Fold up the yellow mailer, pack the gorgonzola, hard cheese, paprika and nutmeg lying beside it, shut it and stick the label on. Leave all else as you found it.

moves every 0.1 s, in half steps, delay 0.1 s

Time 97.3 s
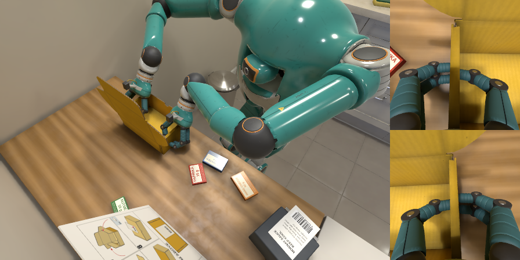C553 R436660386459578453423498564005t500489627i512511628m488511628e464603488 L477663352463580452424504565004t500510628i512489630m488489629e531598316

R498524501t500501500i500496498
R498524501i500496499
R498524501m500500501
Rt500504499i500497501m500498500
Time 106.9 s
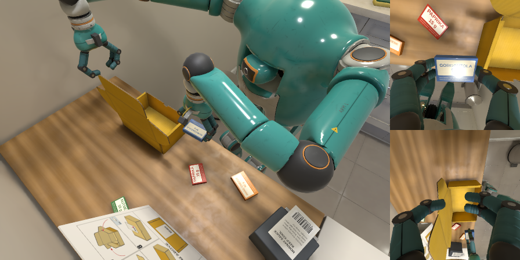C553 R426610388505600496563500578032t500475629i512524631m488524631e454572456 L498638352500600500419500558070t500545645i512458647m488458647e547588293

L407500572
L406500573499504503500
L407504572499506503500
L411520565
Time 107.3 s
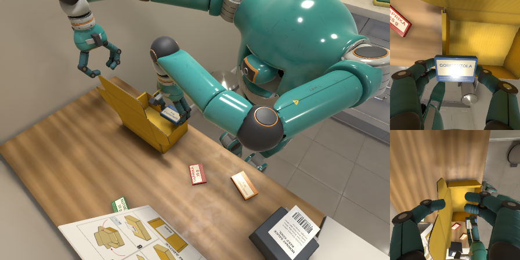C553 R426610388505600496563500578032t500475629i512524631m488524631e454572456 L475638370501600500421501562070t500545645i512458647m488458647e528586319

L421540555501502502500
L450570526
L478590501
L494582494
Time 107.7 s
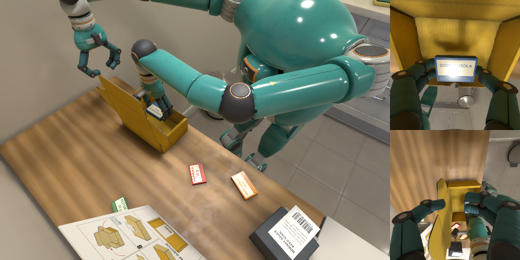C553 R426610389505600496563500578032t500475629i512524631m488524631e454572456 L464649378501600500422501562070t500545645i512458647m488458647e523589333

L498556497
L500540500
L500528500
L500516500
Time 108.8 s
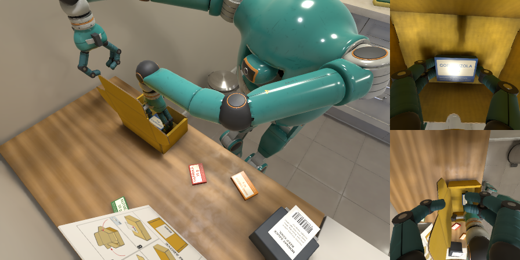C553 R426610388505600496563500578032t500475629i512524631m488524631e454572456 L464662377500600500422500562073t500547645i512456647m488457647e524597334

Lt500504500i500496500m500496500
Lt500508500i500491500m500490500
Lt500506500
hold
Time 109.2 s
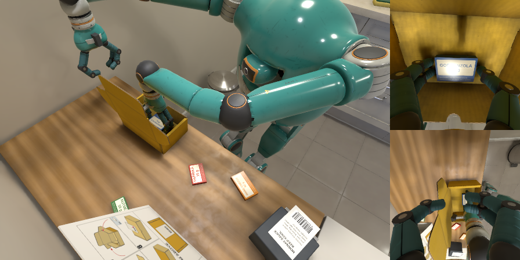C553 R426610388505600496563500578032t500475629i512524631m488524631e454572456 L464662377500600500422500562085t500553645i512450647m488451647e524597334

hold
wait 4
L500498500
L500490500
L500474500t500494500i500504500m500504500
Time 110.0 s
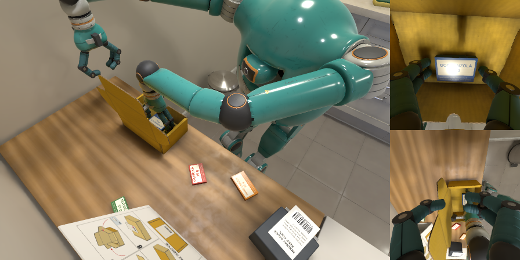C553 R426610388505600496563500578032t500475629i512524631m488524631e454572456 L464662377500600500422500562091t500555645i512447647m488447647e524597334

L501436502t500493500i500505500m500505500
L504402500i500505500m500505500
L518392492t500498500i500505500m500505500
L535404477m500504500
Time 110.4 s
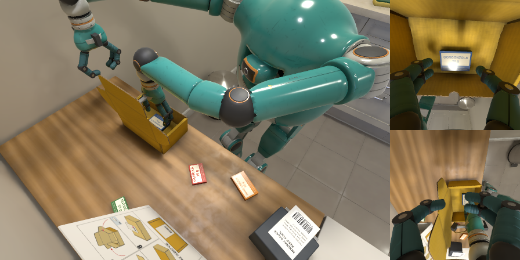C553 R426610388505600496563500578032t500475629i512524631m488524631e454572456 L464646377500600500422500562080t500548645i512452647m488451647e524587330

L562442455t500499500
L584478438500498500500t500498500
L595498429499482498500i500503500m500503500
L596502426501464497500t500498500i500501500m500501500
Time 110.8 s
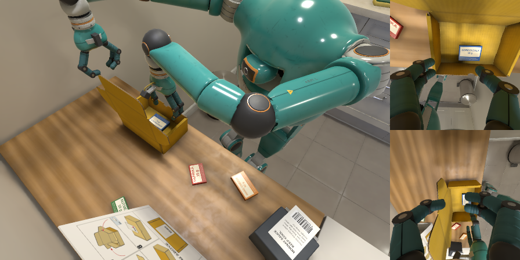C553 R426610389506600496563500578032t500475629i512524631m488524631e454572456 L477635368499600500421499562077t500548645i512454647m488454647e529584316

L596504426501454497500t500497500i500504500m500504500
L594506427501450497500t500499500i500499500m500499500
L591514425501450497500i500499500m500499500
L589524421501450497500
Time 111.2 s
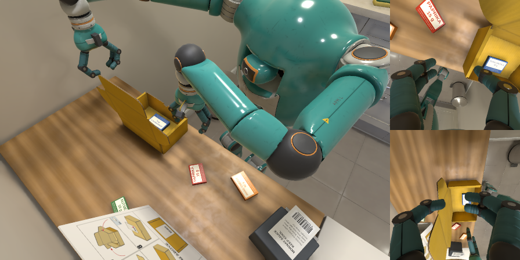C553 R426610388506600496563500578032t500475629i512524631m488524631e454572456 L498635352499600500406499535072t500545645i512457647m488457647e545585296

L588528420501448497500
L586528421502448499500
L584530422500450500500
L584530422499450498500
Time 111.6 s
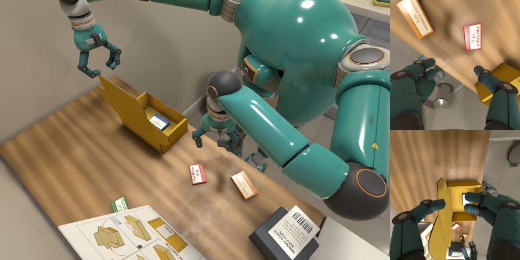C553 R426610388506600496563500578032t500475629i512524631m488524631e454572456 L517641335499600501400499496073t500546645i512455647m488455647e568588280

L584530422501450497500
L578528427501454497500
L548516454499472498500
L514504485500490500500
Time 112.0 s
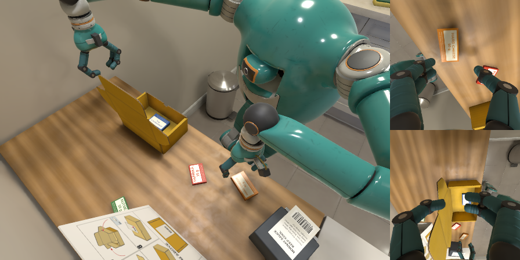C553 R426610388505600496563500578032t500475629i512524631m488524631e454572456 L535647318500600500408500460073t500546645i512455647m488455647e595586273

hold
hold
hold
hold
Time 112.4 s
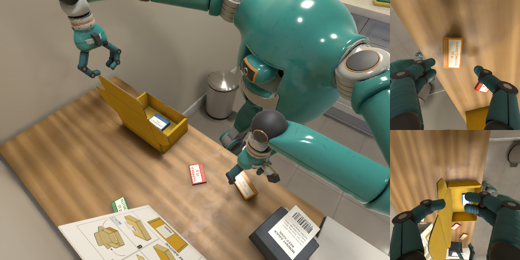C553 R426610389506600496563500578032t500475629i512524631m488524631e454572456 L537648316500600500410500456073t500546645i512455647m488455647e598586273

L504528502t500499500i500501500m500501500
L506556503
L505562501
L503552501t500496500i500504500m500504500
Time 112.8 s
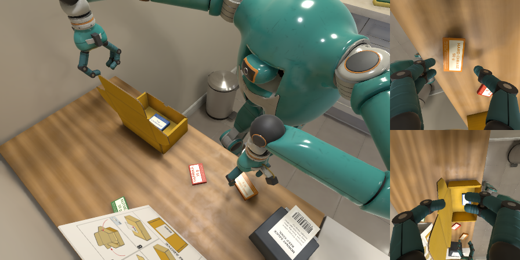C553 R426610388505600496563500578032t500475629i512524631m488524631e454572456 L538654316500600500410500456072t500545645i512456647m488456647e598589273

R500500500 L501542502t500488500i500512500m500512500
L500532500t500488500i500512500m500512500e497510502
L499516498t500488500i500512500m500512500
Lt500498500i500502500m500502500
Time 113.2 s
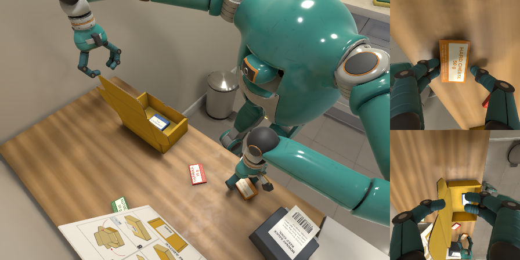C553 R426610388505600496563500578032t500475629i512524631m488524631e454572456 L539663317500600500410501456053t500535646i512464646m488464646e598593274

L499508498t500494498i500507499m500506499
Lt500489497i500510498m500510498
Lt500487497i500512498m500512498
Li500512499
Lm500512499
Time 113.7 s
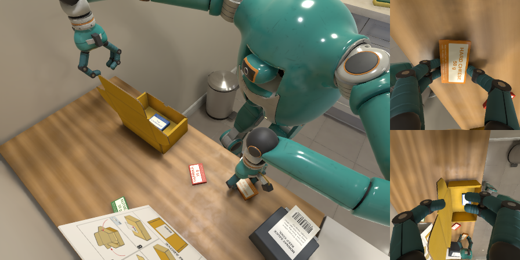C553 R426610389505600496563500578032t500475629i512524631m488524631e454572456 L539663317501600501410501456045t500530645i512467646m488467646e598593274

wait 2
L499456498498504501500
L496408500498510501500
L481394515499522503500
L465410536500534500500
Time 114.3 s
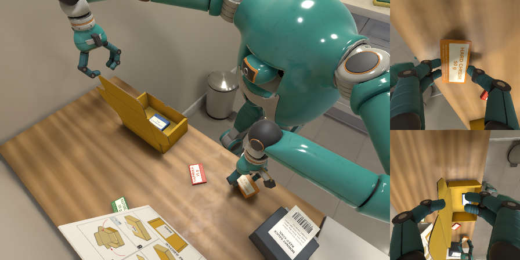C553 R426610388505600496563500578032t500475629i512524631m488524631e454572456 L538653316501600500409500459045t500531645i512468646m488469647e598588273

L441444557500542500500
L421474571500544500500
L415488577500542500500e374510538
L416488578500540500500
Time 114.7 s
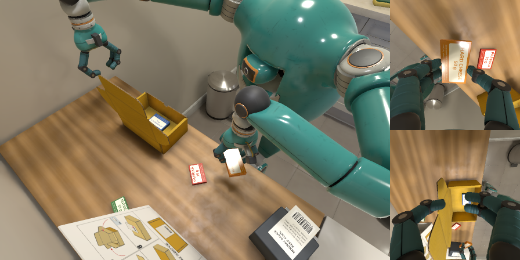C553 R426610388505600496563500578032t500475629i512524631m488524631e454572456 L526640328500600500401500487045t500531645i512468647m488469647e579587276

L416490578500540500500
L416494578500542500500
L412494576501542502500
L410496572499542503500
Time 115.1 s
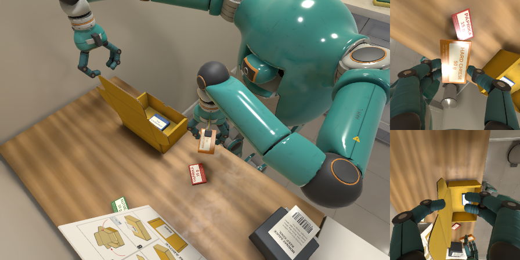C553 R426610388505600496563500578032t500475629i512524631m488524631e454572456 L505638347501600500403501523045t500531645i512468647m488469647e549588293

L410498572499542503500
L410500572501542502500
L409500571501538502500
L409502571499534503500
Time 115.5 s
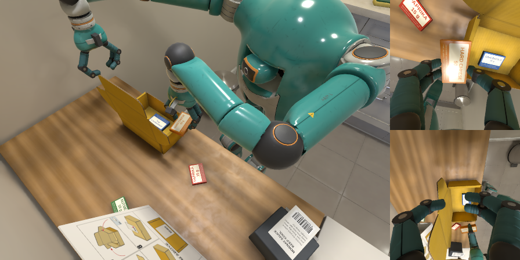C553 R426610388505600496563500578032t500475629i512524631m488524631e454572456 L487638361501600500413501549045t500531645i512468647m488469647e536587306

L412510567499520503500
L416522559501506502500
L443554533
L470580508
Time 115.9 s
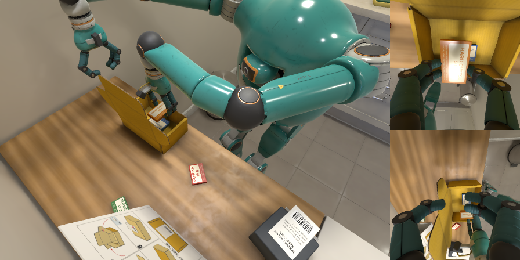C553 R426610388505600496563500578032t500475629i512524631m488524631e454572456 L468640376501600500422501563045t500531645i512468647m488469647e524586329

L488574495
L495552496
L499536498
L500528500
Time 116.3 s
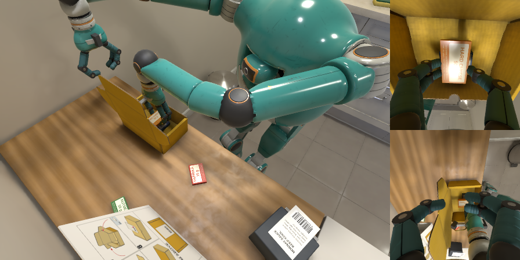C553 R426610388505600496563500578032t500475629i512524631m488524631e454572456 L464655377500600500422500563045t500531645i512468647m488469647e523593333

L500514500
hold
hold
Lt500491498i500508498m500507498
Lt500497500i500503500m500503500
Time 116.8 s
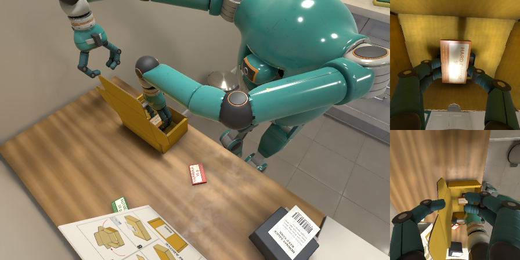C553 R426610388505600496563500578032t500475629i512524631m488524631e454572456 L464658377500600500422500563045t500531645i512468647m488469647e524595333

Lt500501500i500499500m500499500
Lt500502500i500498500m500498500
Lt500503500i500496500m500497500
Lt500504500i500496500m500496500
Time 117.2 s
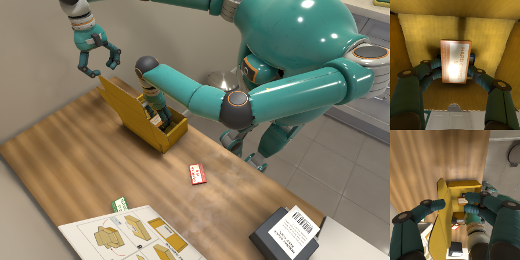C553 R426610388505600496563500578032t500475629i512524631m488524631e454572456 L464658377500600500422500563049t500533645i512467647m488467647e524595333

Lt500508500i500493500m500492500
hold
Lt500505500
Lm500498500
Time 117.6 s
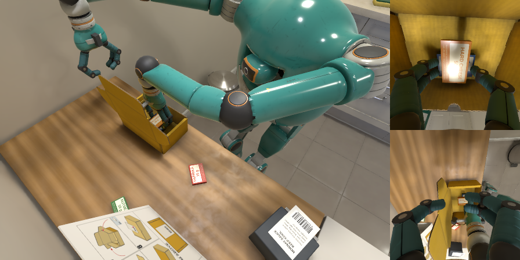C553 R426610388505600496563500578032t500475629i512524631m488524631e454572456 L464658377500600500422500563063t500540645i512460647m488460647e524595333

hold
Lt500501500
L500498500
L500490500
L500476500t500503500i500496500m500497500
L503438501
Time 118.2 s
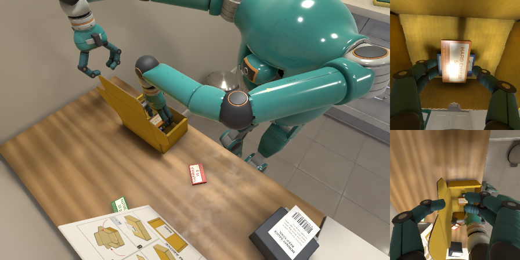C553 R426610388505600496563500578032t500475629i512524631m488524631e454572456 L464657377500600500422500563066t500542645i512459647m488459647e523594333

L507404500i500497500
L528404484
L552426466499498498500
L572460445500488500500
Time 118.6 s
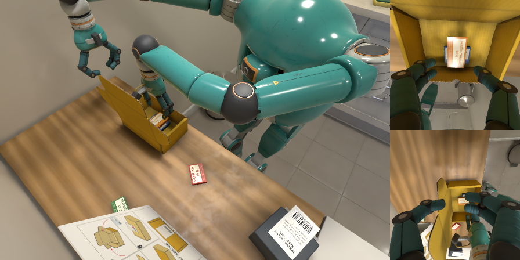C553 R426610389505600496563500578032t500475629i512524631m488524631e454572456 L467640376500600500422500563071t500544645i512456647m488457647e524586329

L588488433500476500500
L595500429501464497500
L593502428501456497500
L585508423501452497500
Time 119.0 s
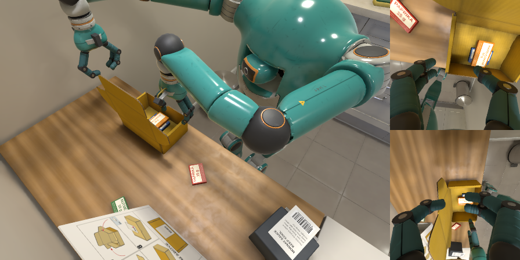C553 R426610388506600496563500578032t500475629i512524631m488524631e454572456 L485635363499600500413499549071t500545645i512456647m488456647e534584308

L575516413501450497500
L546532404501448497500
L520544399501450497500
L507550395501450497500
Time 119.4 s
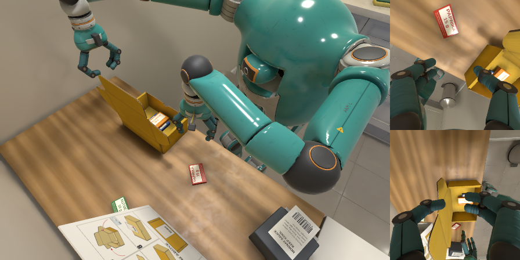C553 R426610388505600496563500578032t500475629i512524631m488524631e454572456 L500638344499600500401499513071t500545645i512456647m488456647e551587291

L502548400500454500500
L502530439498472501500
L501510481
hold
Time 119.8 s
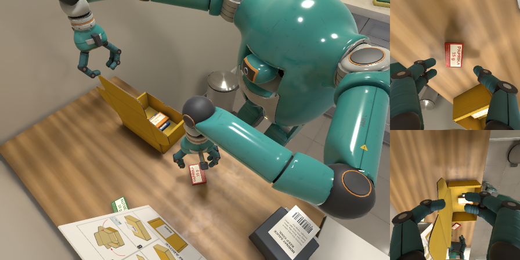C553 R426610388505600496563500578032t500475629i512524631m488524631e454572456 L501648325500600500402500482071t500545645i512456647m488456647e562591283

hold
hold
hold
L502526499i500501500m500501500
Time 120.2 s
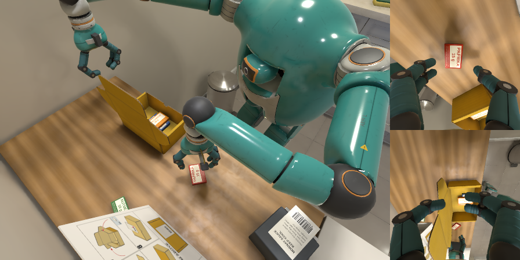C553 R426610388505600496563500578032t500475629i512524631m488524631e454572456 L501648325500600500402500482071t500545645i512456647m488456647e562591283

L503554498
L503562498
L502552499t500496500i500504500m500504500
L500542500t500488500i500512500m500512500
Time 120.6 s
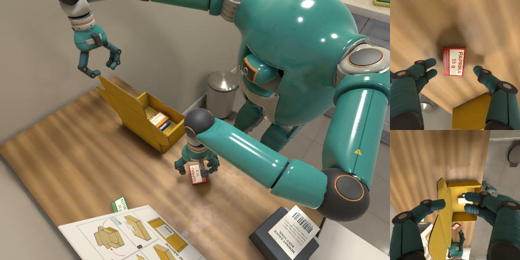C553 R426610388505600496563500578032t500475629i512524631m488524631e454572456 L502660324500600500402500482069t500544645i512457647m488458647e563597284

L500530500t500488500i500512500m500512500
L500518500t500488500i500512500m500512500
L500506500t500498500i500502500m500502500
Lt500494499i500506499m500506499
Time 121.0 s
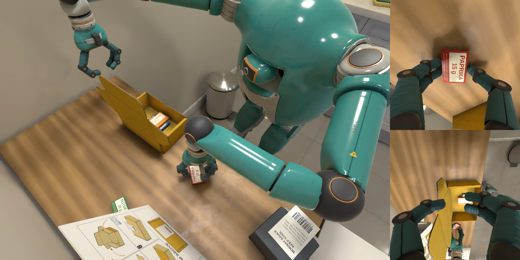C553 R426610388505600496563500578032t500475629i512524631m488524631e454572456 L502663324500600500402500482047t500532646i512468647m488467647e563599284

Lt500490497i500509498m500509498
Lt500487497i500511498m500512498
Li500511498
Li500512498m500511498
Lt500489497
Lm500511498
hold
L497496499501500502500
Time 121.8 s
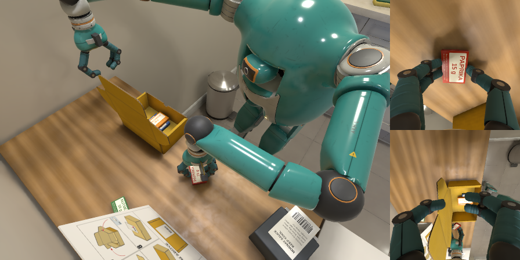C553 R426610388505600496563500578032t500475629i512524631m488524631e454572456 L502663324501600500402501482043t500529645i512469646m488469646e563599284

L497456499501504502500
L498408501500512500500
L501390513500524500500
L501400534500534500500
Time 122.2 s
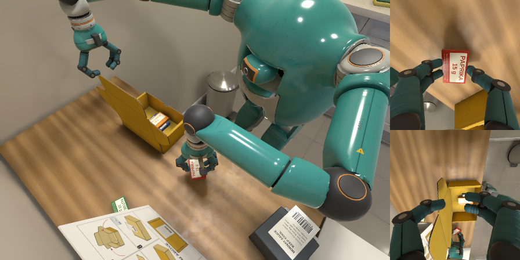C553 R426610388505600496563500578032t500475629i512524631m488524631e454572456 L501650325500600500401500488043t500530645i512470646m488470646e563594283

L498436568500540500500
L492470599500540500500
L483490611499540498500
L467494607500538500500
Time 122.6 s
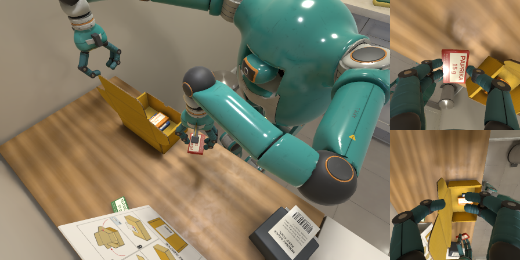C553 R426610388505600496563500578032t500475629i512524631m488524631e454572456 L500638342500600500402500518043t500530645i512470646m488470646e555588288

L444498592500538500500
L424500581500540500500
L414500575500540500500
L410500572501538502500
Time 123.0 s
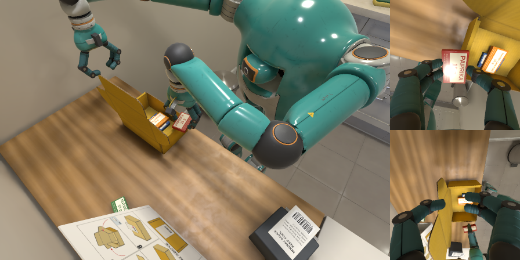C553 R426610388505600496563500578032t500475629i512524631m488524631e454572456 L484638363501600500413501550043t500530645i512470646m488470646e534587309

L410502568501528502500
L414510563501516502500
L433540543501508502500
L458568519
